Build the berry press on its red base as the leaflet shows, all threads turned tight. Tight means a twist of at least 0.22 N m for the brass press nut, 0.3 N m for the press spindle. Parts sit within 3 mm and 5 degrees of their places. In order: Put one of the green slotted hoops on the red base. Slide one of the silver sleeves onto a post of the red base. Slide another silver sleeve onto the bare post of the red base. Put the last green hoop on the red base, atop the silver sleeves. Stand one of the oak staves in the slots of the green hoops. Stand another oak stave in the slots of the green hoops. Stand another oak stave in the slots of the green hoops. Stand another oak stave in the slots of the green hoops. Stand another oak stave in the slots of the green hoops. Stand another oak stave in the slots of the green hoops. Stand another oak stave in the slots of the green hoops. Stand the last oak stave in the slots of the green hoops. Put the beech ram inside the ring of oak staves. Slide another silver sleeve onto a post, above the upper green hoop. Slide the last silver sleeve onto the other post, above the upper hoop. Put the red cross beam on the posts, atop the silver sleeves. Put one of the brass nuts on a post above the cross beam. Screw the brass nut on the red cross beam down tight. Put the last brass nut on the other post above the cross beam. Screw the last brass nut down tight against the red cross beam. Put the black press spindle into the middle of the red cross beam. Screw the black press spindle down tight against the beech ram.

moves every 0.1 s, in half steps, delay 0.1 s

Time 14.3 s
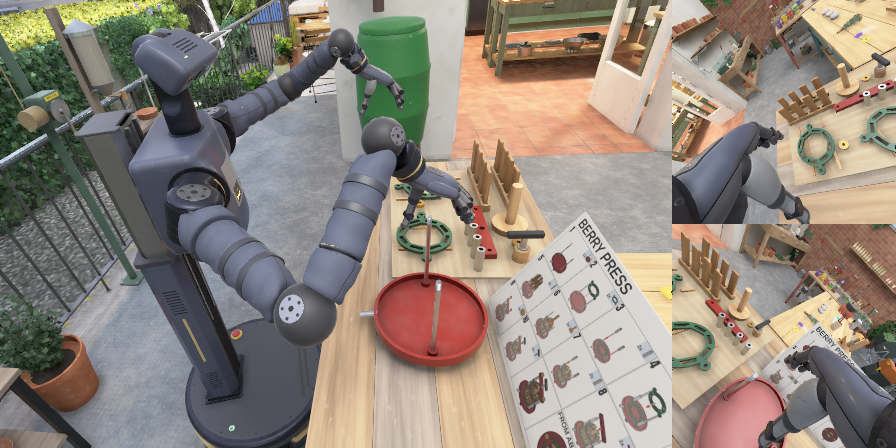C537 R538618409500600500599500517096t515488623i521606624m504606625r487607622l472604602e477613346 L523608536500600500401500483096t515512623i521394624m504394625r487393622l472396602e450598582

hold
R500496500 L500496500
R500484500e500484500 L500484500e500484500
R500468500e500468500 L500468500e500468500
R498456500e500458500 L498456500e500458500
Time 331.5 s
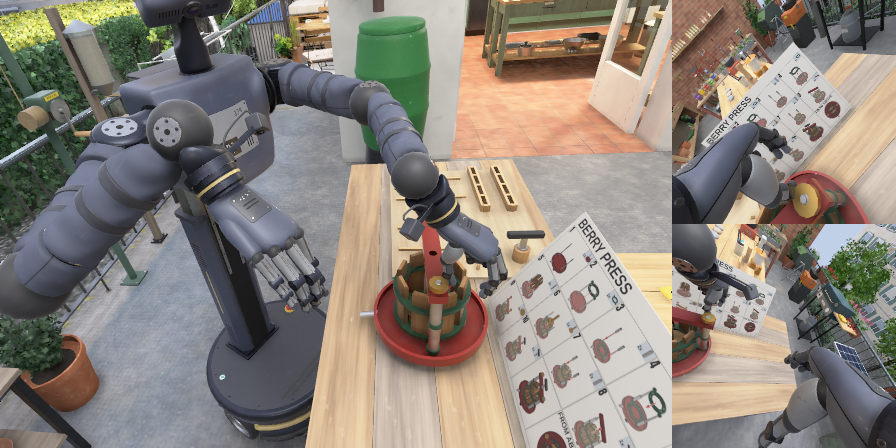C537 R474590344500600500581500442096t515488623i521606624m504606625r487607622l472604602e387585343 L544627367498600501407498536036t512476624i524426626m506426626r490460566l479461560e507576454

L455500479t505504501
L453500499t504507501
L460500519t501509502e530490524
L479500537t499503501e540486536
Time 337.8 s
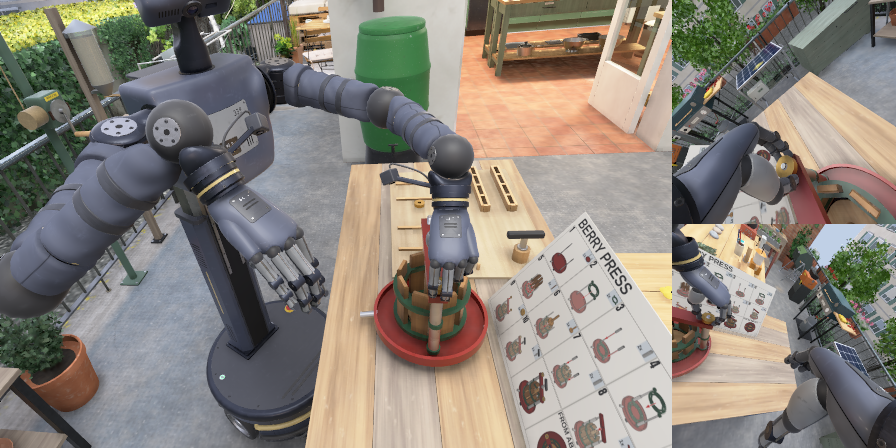C537 R474590344500600500581500442096t515488623i521606624m504606625r487607622l472604602e387584343 L533627371500600502514498599023t517473624i524435625m505434625r490457556l478458551e521583471

Lt500501500i500498500m500499500
Lt500502500i500497500m500497500
Lt500503500i500496500m500496500
Lt499506500i500493500m500493500r500501502l500501501
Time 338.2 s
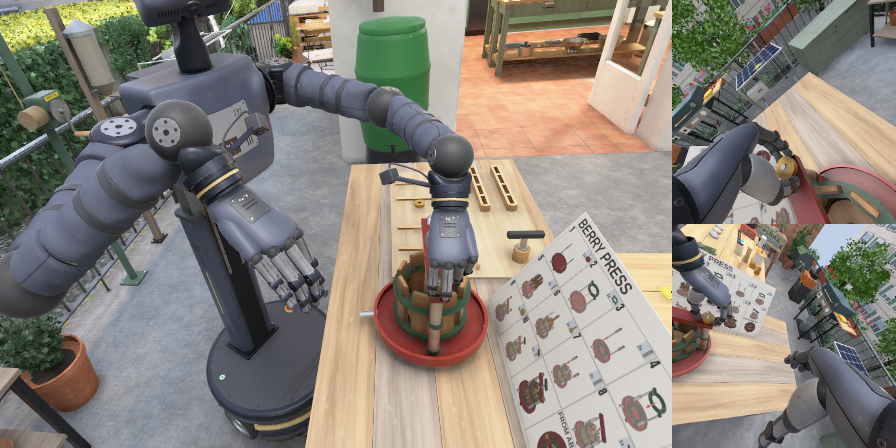C537 R473590344500600500581500442096t515488623i521606624m504606625r487607622l472604602e387584343 L532627371500600502515498599030t517477624i524432625m505431625r490457556l478458551e521583470

Lt498505500m501495500r500503503l501502505
Lt498503500r500502506l500501504
Lr500501504l501502504
Lt499499500r500500503l500501504
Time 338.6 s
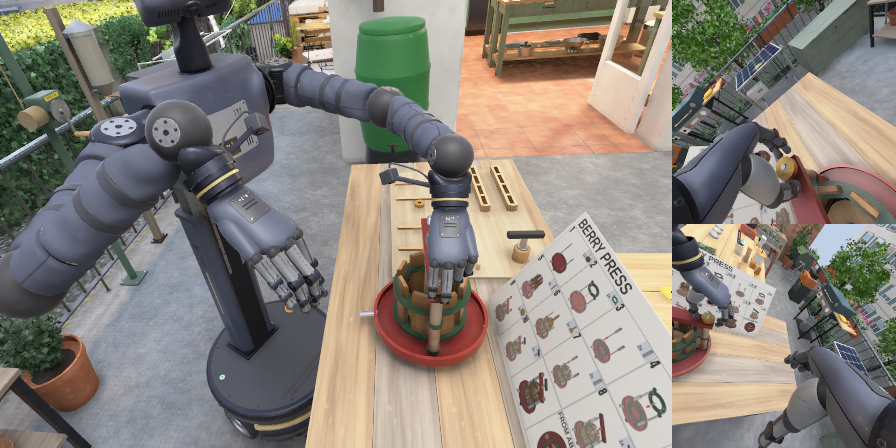C537 R473590344500600500581500442096t515488623i521606624m504606625r487607622l472604602e386584343 L532627371500600502515498599040t516481624i524426625m506426625r490460561l478460555e521583470

Lr500500502l501501504
Lr500500502
Lr500500502
Lr500500502l500500501
Lr500500502
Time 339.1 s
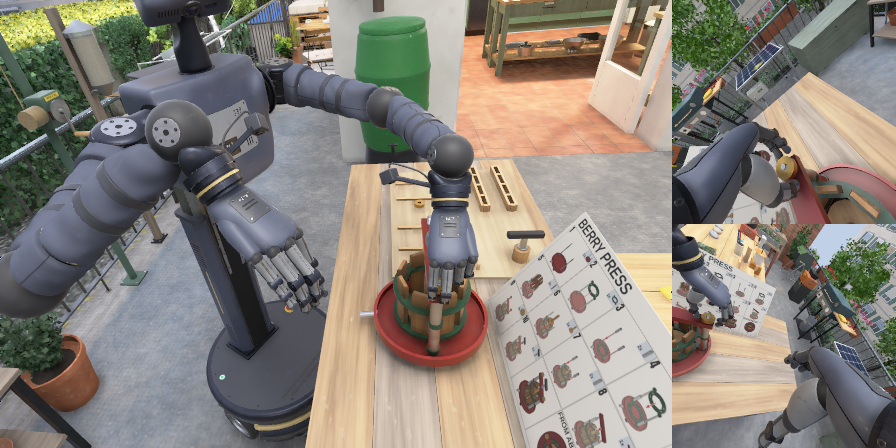C537 R473590344500600500581500442096t515488623i521606624m504606625r487607622l472604602e387584343 L532627371500600502515498599039t515480624i524426625m506426625r490460564l479461559e521583470

L500492500r500500502
L500480500
L501456506
L502430519
L507428548500504500500
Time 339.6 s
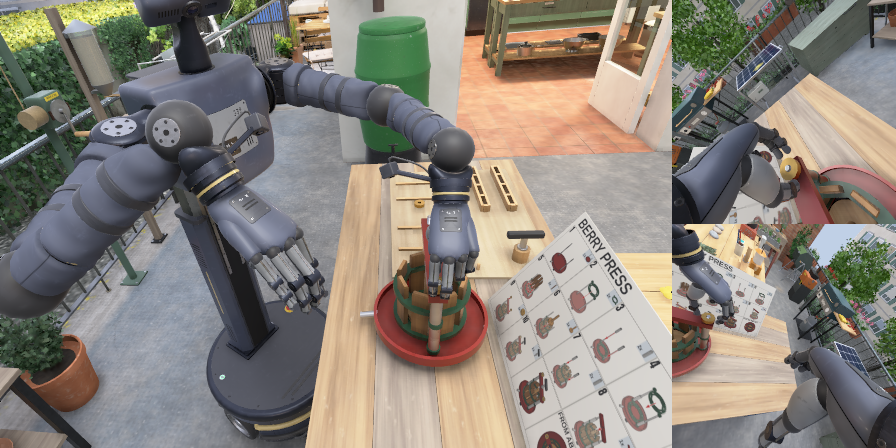C537 R473590344500600500581500442096t515488623i521606624m504606625r487607622l472604602e387584343 L533620372500600502515498599039t515480624i524426625m506426625r490460566l478461559e522579472

L510450587500508500500e546486586
L516476619500512500500t500504500i499496500m500497500e553500616
L517490632500514502500e546508623
L517500632500516502500m500497500e533512623
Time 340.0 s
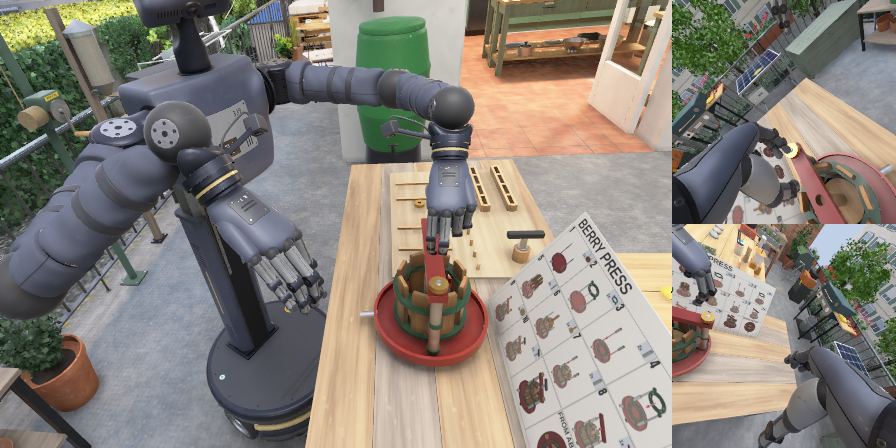C537 R473590344500600500581500442096t515488623i521606624m504606625r487607622l472604602e387585343 L535611391501600501521499598042t515482624i524425625m506425625r490460566l478461559e532578494

L514510629502516500500i500499500e522516620
L512522627502518500500
L515532625502520502500
L517544623502522502500
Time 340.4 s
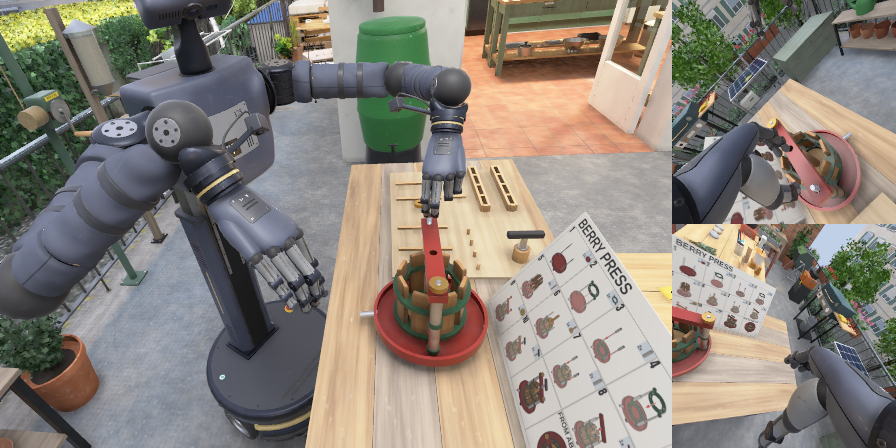C537 R473590344500600500581500442096t515488623i521606624m504606625r487607622l472604602e387585343 L538614419501600501533499594046t515484624i523423625m506423625r490460566l478461559e535582519

L516556619500522502500
L513564614500522502500
L513568611502522500500e475520587
L514568609502522500500e472510582
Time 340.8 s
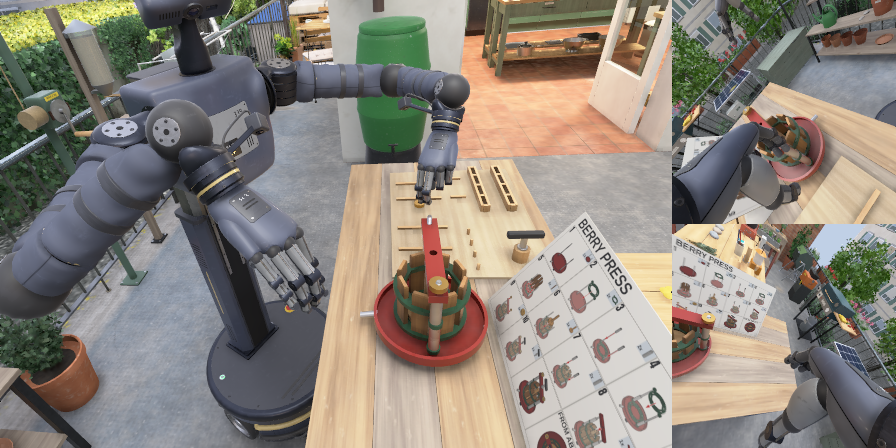C537 R474590344500600500581500442096t515488623i521606624m504606625r487607622l472604602e387585343 L542626444501600500548499588046t515484624i523423625m506423625r490460566l478461559e531588540

L514570609500522502500
L514570609500520502500
L514568609500520500500
L514568609502520500500
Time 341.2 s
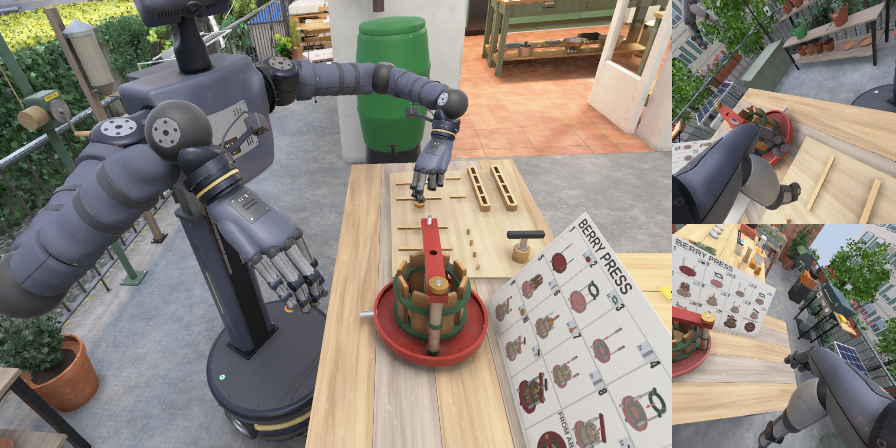C537 R473590344500600500581500442096t515488623i521606624m504606625r487607622l472604602e387585343 L545641468500600500561500579046t515484624i523423625m506423625r490460566l478461559e524590556

L512568608502518500500
L512568608500518500500
L514568609500516500500
L514566605500514500500
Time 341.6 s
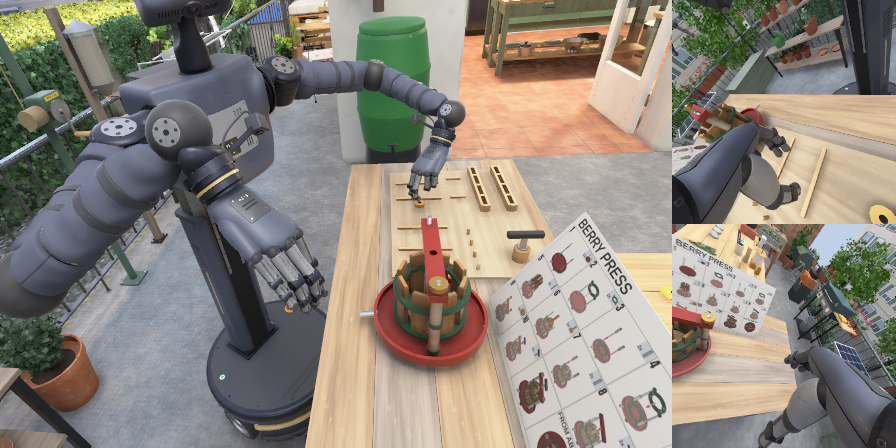C537 R473590344500600500581500442096t515488623i521606624m504606625r487607622l472604602e387585343 L547655491500600500571500570046t515484624i523423625m506423625r490460566l478461559e518590565

L512562598500512500500
L509556581500510500500
L507548560e495498507
L505538538502504500500
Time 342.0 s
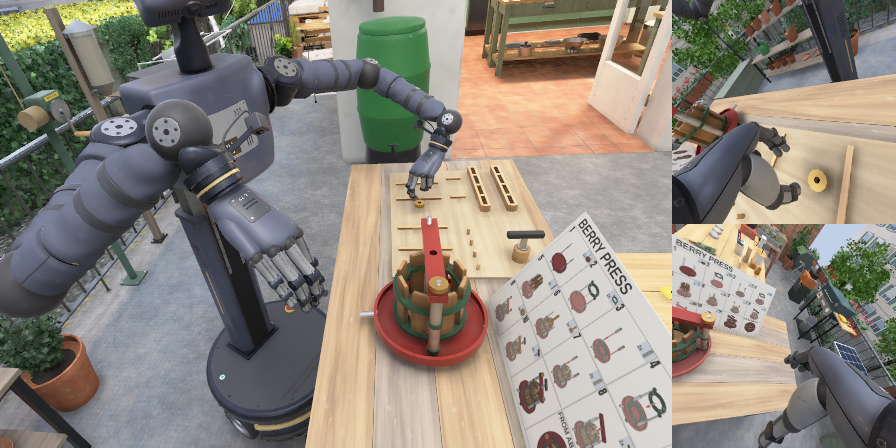C537 R473590344500600500581500442096t515488623i521606624m504606625r487607622l472604602e387585343 L550669511500600499577501564046t515484624i523423625m506423625r490460566l478461559e515590569

L503528517
L499518504
hold
hold
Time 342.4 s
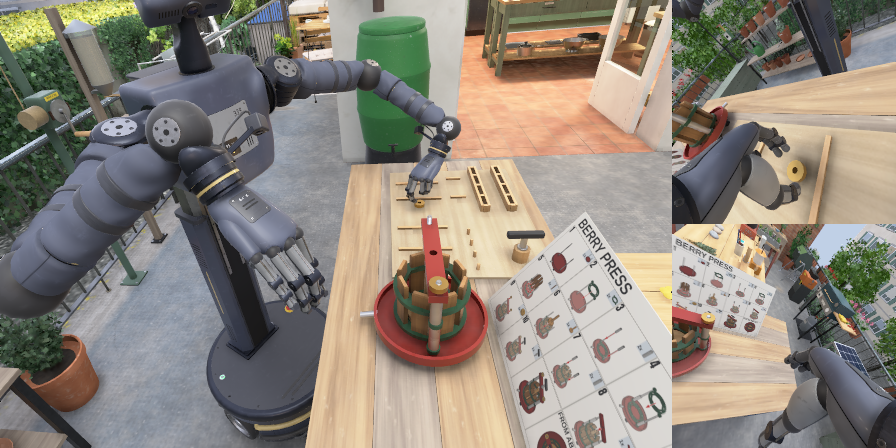C537 R474590344500600500581500442096t515488623i521606624m504606625r487607622l472604602e387585343 L550674515500600500577500563046t515484624i523423625m506423625r490460566l478461559e516592568

L500500500
hold
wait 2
L498508500
L498518500
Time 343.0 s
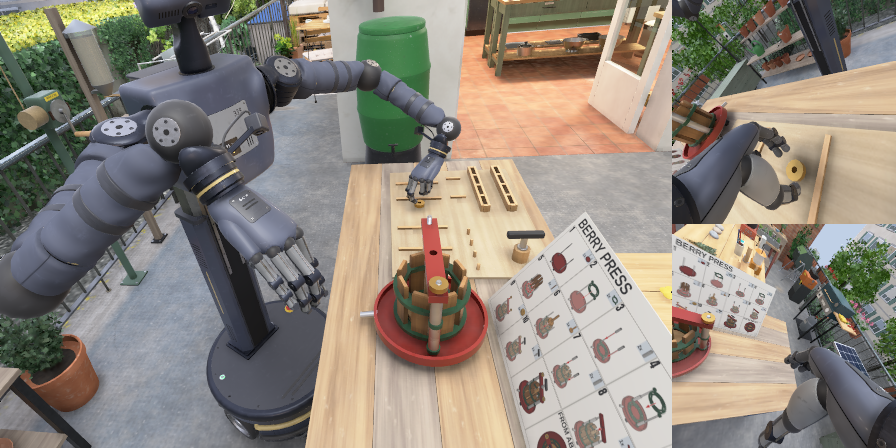C537 R473590344500600500581500442096t515488623i521606624m504606625r487607622l472604602e387585343 L550674515500600500577500563046t515484624i523423625m506423625r490460566l478461559e516592568

L500528500
L500532498
L500526500
L500516500
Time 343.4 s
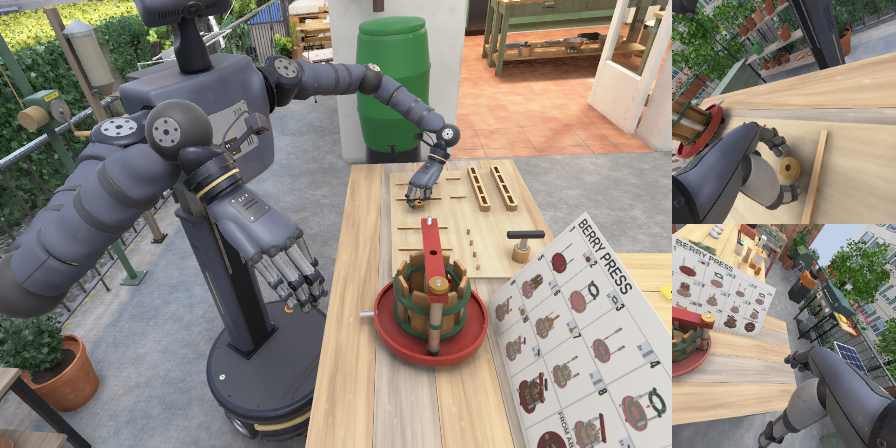C537 R474590344500600500581500442096t515488623i521606624m504606625r487607622l472604602e387585343 L550681514500600500577500563046t515484624i523423625m506423625r490460566l478461559e516595566

L500508500
hold
hold
Lt500495500i500504500m500504500
Li500505500m500505500
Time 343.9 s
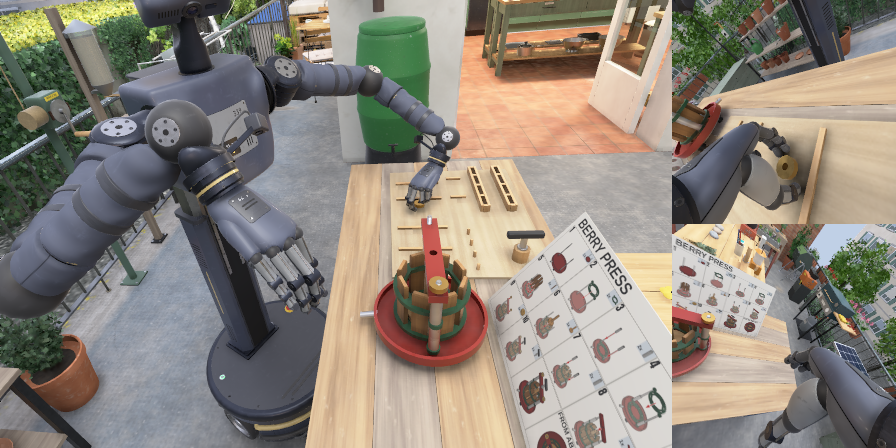C537 R473590344500600500581500442096t515488623i521606624m504606625r487607622l472604602e387585343 L550681514500600500577500563046t515484624i523423625m506423625r490460566l478461559e516595566

hold
Lt500495500i500505500m500505500
Lt500495500i500505500m500505500
Li500505500m500505500
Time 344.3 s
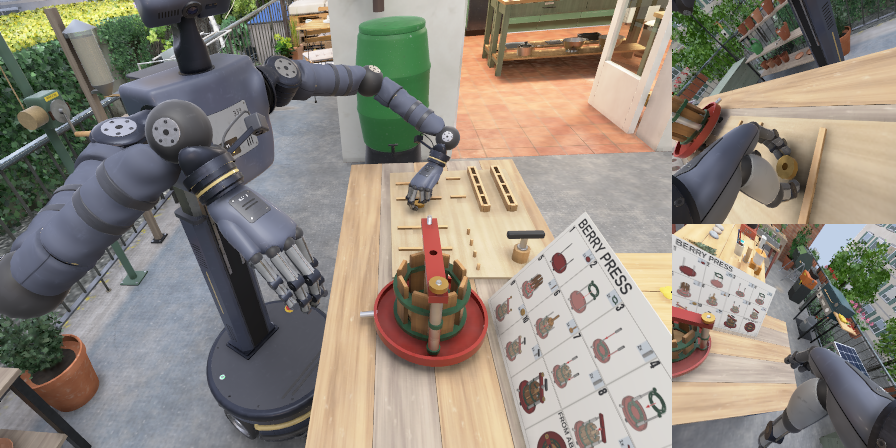C537 R473590344500600500581500442096t515488623i521606624m504606625r487607622l472604602e387585343 L550681514500600500577500563034t515479625i523430625m506430625r490460566l478461559e516595566

Lt500495500i500505500m500505500
Lt500494500i500505500m500505500
Li500505500m500505500
Lt500497500i500501500m500501500
Lt500491498i500503499m500502499r500500499
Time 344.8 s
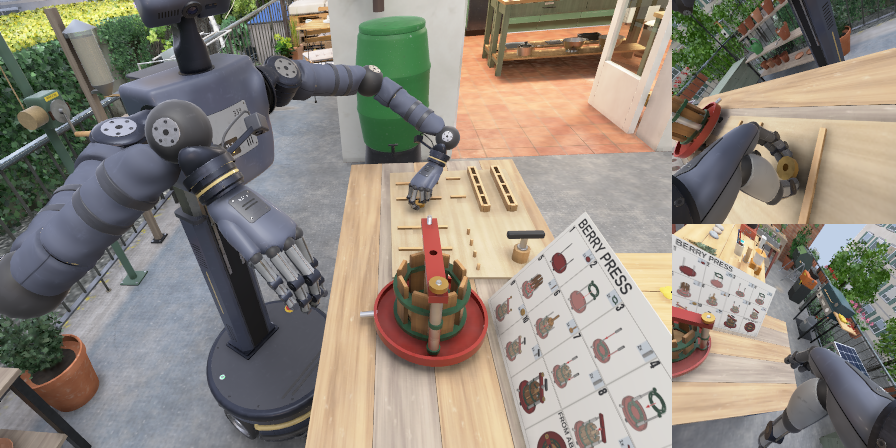C537 R473590344500600500581500442096t515488623i521606624m504606625r487607622l472604602e387585343 L550681514500600500577500563028t515477625i524435626m506434626r490460566l478461559e516595566

Lt501486496i499505498m500505497r500500497l501500497
Lt501483495i499507498m500507497
Lr500500497
Li499508498m499507498r500500497l501499497
hold
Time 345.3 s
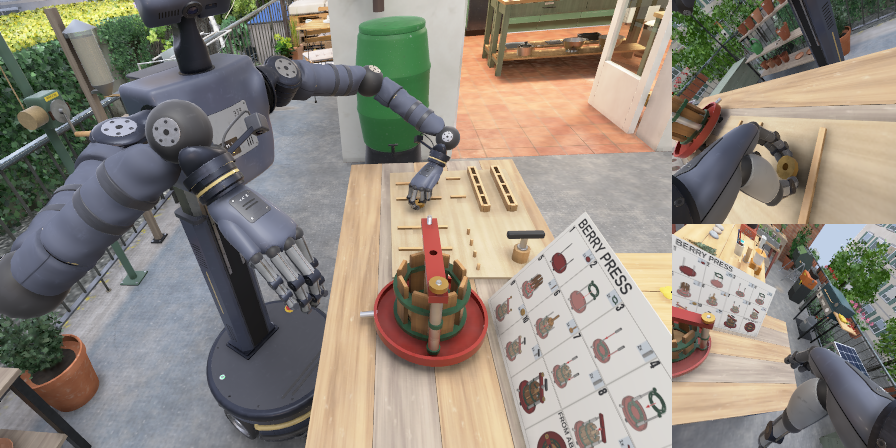C537 R473590344500600500581500442096t515488623i521606624m504606625r487607622l472604602e387585343 L550681514500600500577500563026t515475624i524435625m506435625r490460562l479461556e516595566

Lr500500497
L500498500r500500497l500500498
L498486498
L498470489500498498500r500499497l500500498
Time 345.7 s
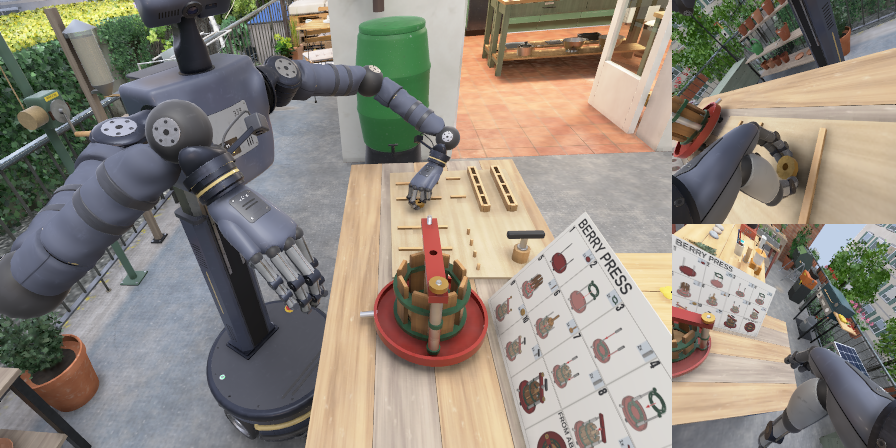C537 R474590344500600500581500442096t515488623i521606624m504606625r487607622l472604602e387585343 L550680514500600500577500563025t515475624i524435625m506435625r491460559l479460553e516595566

L497454463500492498500
L493440431498484500500
L489430408498478500500r499499499l500499499
L487426398500472500500
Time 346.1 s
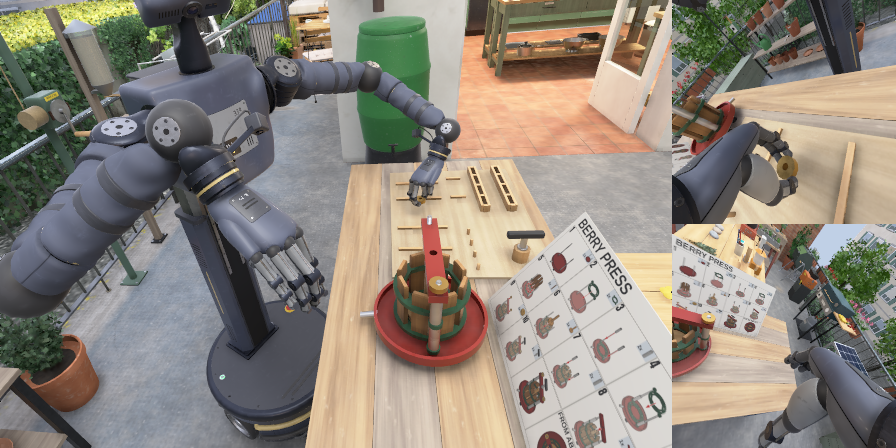C537 R473590344500600500581500442096t515488623i521606624m504606625r487607622l472604602e387585343 L549668501501600500570500571025t515475624i524435625m506435625r490459557l479460552e517592567

L486424391500466500500
L486424391500462502500t501485497r500498499l500499499e518488479
L486424391500460502500
L486424391500460500500
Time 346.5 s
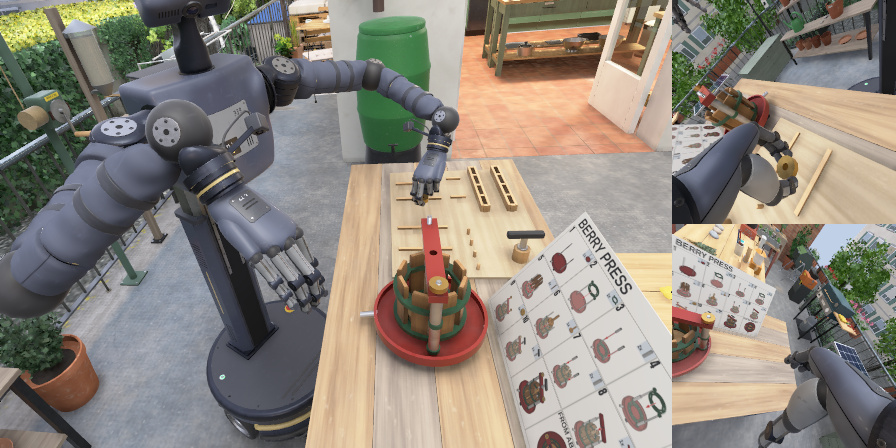C537 R474590344500600500581500442096t515488623i521606624m504606625r487607622l472604602e387585343 L546652478500600500549499587025t515475624i524435625m506435625r490457556l478459551e520590563

L486422391498458500500
L486422391498456500500
L486424393500458500500
L486424393500460500500e536484432
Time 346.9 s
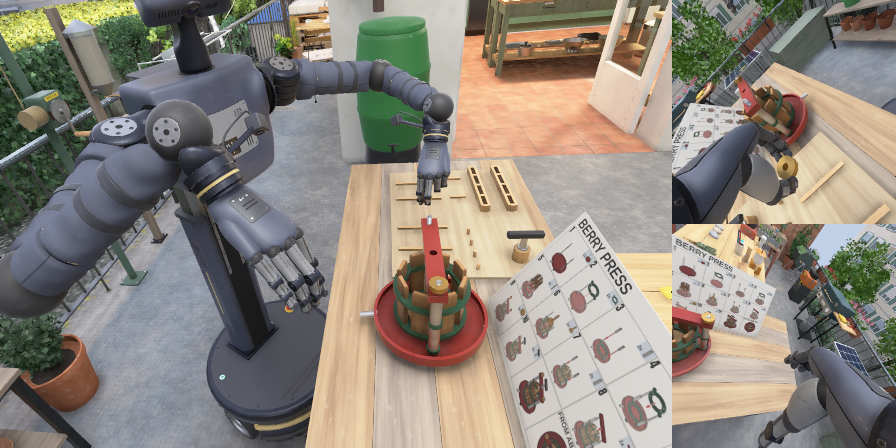C537 R473590344500600500581500442096t515488623i521606624m504606625r487607622l472604602e387585343 L543636454501600501520499598025t515475624i524435625m506435625r490457556l478458551e526589552

L486424391500462502500e536480421
L484424391498464502500e534478411
L485428399498468500500
L487438408500474500500
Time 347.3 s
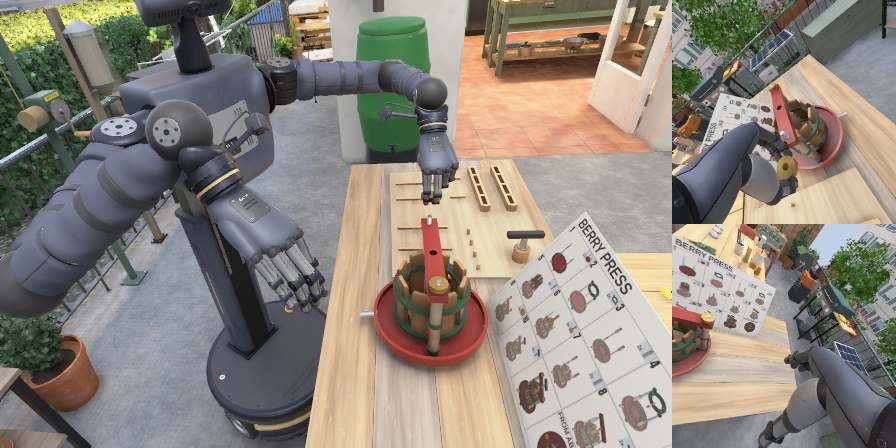C537 R473590344500600500581500442096t515488623i521606624m504606625r487607622l472604602e387585343 L540620431500600500494500600025t515475624i524435625m506435625r490457556l478458551e533584534

L492470427500482500500
L493504450500490500500
L497520475
L499520494
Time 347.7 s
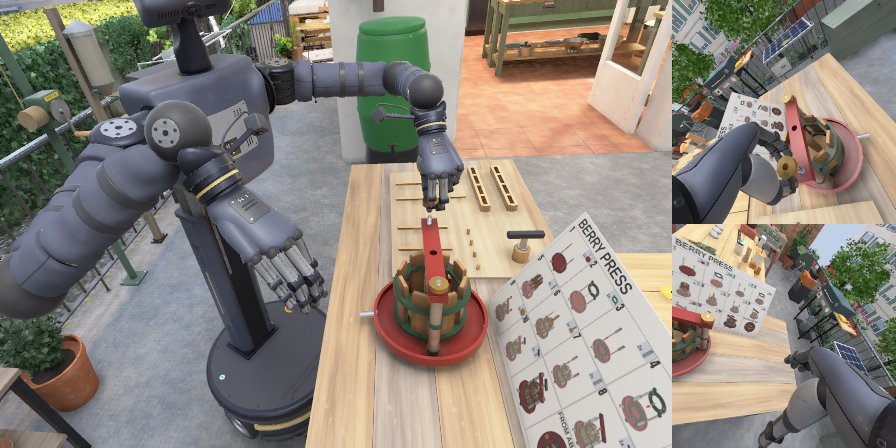C537 R473590344500600500581500442096t515488623i521606624m504606625r487607622l472604602e387585343 L538617419500600501485499599025t515475624i524435625m506435625r490457556l478458551e535583522

L500514502
hold
hold
hold
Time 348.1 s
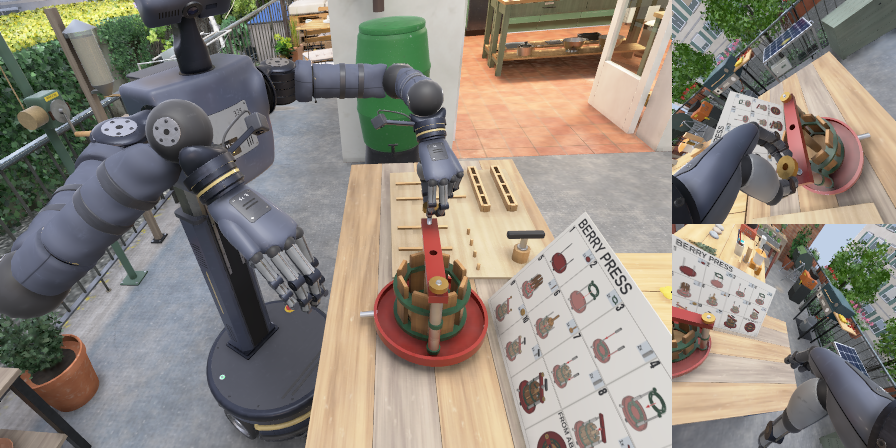C537 R474590344500600500581500442096t515488623i521606624m504606625r487607622l472604602e387585343 L538619419500600500485500599025t515475624i524435625m506435625r490457556l478458551e535584522

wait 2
L500502500
L500506500
L500508500
L500506500
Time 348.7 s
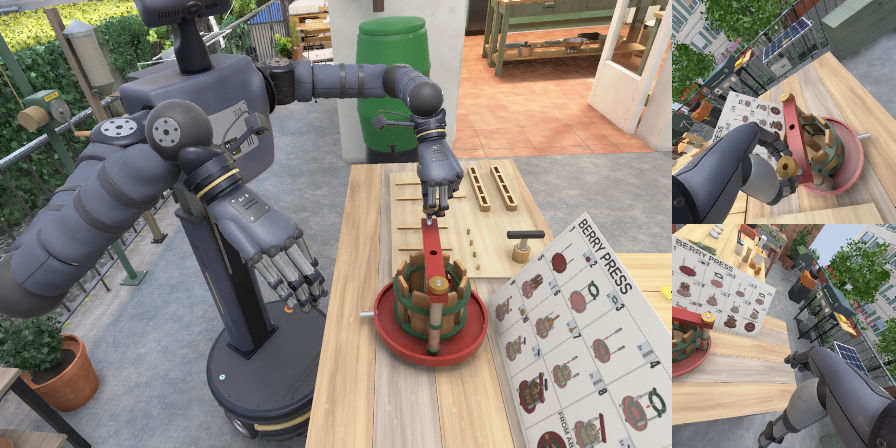C537 R473590344500600500581500442096t515488623i521606624m504606625r487607622l472604602e387585343 L538620419500600500485500599025t515475624i524435625m506435625r490457556l478458551e535585522

L500506500
L500508500
L498512500
L498514500
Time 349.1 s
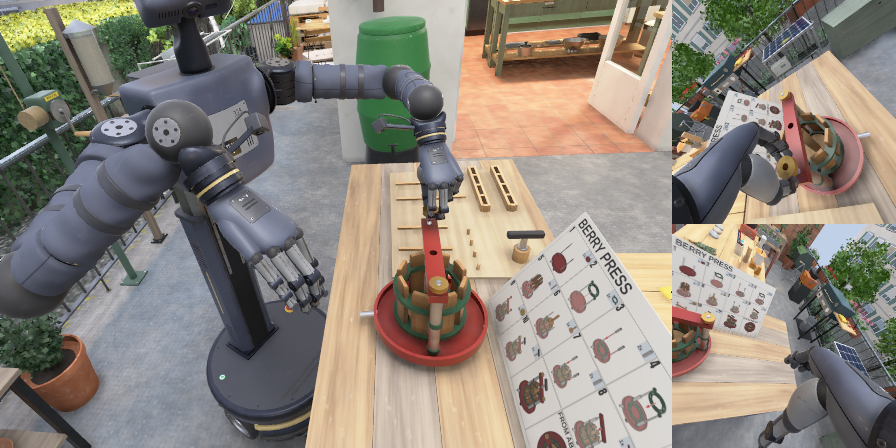C537 R473590344500600500581500442096t515488623i521606624m504606625r487607622l472604602e387585343 L538622419500600500485500599025t515475624i524435625m506435625r490457556l478458551e535586522

L500510500i498509497m501507497
hold
L500500500
hold
